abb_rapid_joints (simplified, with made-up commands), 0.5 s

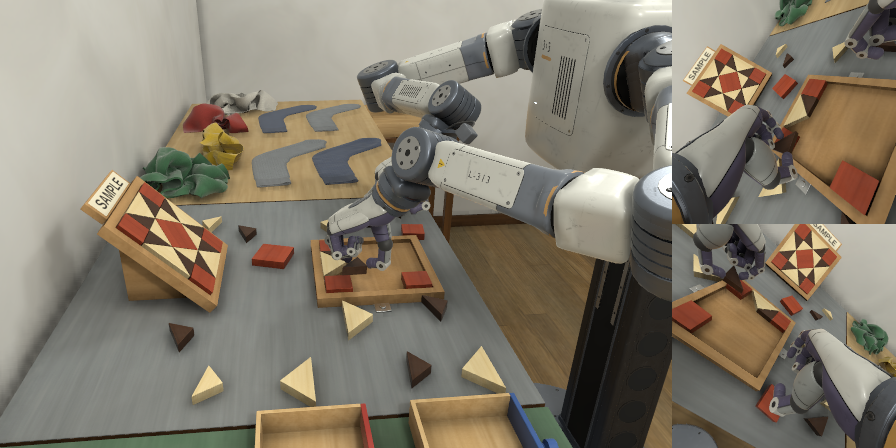R joints 69 26 -91 134 -148 98 -82, 388 -11 51, -1 6 -100, 100 10 0, 28, tips 16 17 107, 16 77 107, 6 43 74, -10 40 64, -21 39 59. L joints 69 60 -82 124 54 -57 37, 485 166 51, 0 1 -100, -84 54 1, 13, tips 18 -27 107, 17 -66 108, 6 -44 68, -10 -40 60, -21 -40 54. Torso joints 653. Camera 587 899 475, -8 -90 -43, -100 9 0
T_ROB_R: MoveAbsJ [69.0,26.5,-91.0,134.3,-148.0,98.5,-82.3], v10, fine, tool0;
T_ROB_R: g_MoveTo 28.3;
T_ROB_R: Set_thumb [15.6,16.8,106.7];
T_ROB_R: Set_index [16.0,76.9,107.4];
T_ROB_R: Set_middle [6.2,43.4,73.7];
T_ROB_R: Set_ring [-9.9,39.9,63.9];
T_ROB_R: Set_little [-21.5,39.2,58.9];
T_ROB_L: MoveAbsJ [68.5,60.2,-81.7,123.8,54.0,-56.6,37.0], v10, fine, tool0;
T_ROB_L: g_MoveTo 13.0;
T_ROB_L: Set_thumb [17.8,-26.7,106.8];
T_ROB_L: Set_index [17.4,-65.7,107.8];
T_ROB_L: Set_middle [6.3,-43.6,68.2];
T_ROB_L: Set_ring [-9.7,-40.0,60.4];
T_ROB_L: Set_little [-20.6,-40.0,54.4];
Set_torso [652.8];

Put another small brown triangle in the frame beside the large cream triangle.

T_ROB_R: MoveAbsJ [72.3,21.5,-100.9,137.0,-146.0,110.0,-62.5], v100, fine, tool0;
T_ROB_R: g_MoveTo 28.4;
T_ROB_R: Set_thumb [15.6,16.7,106.7];
T_ROB_R: Set_index [15.9,76.7,107.5];
T_ROB_R: Set_middle [6.2,43.1,73.8];
T_ROB_R: Set_ring [-9.9,39.9,65.3];
T_ROB_R: Set_little [-20.9,39.0,58.4];
T_ROB_L: MoveAbsJ [69.5,53.4,-83.5,116.1,61.0,-51.6,22.7], v100, fine, tool0;
T_ROB_L: g_MoveTo 0.0;
T_ROB_L: Set_thumb [17.1,-32.9,103.6];
T_ROB_L: Set_index [18.4,-58.6,104.8];
T_ROB_L: Set_middle [6.3,-43.7,64.2];
T_ROB_L: Set_ring [-9.6,-41.2,56.5];
T_ROB_L: Set_little [-20.7,-40.1,51.9];
